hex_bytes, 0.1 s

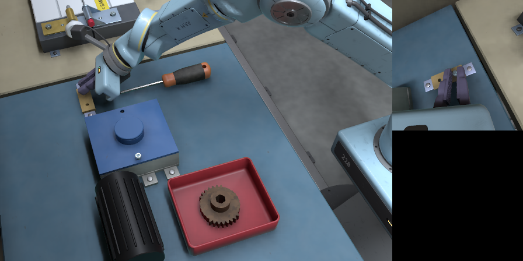R -236 670 655, -78 61 -10, -13 0 99, 10. Camera 698, 0 78 62, 100 0 0

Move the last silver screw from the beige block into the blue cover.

8108007F4800800800E86
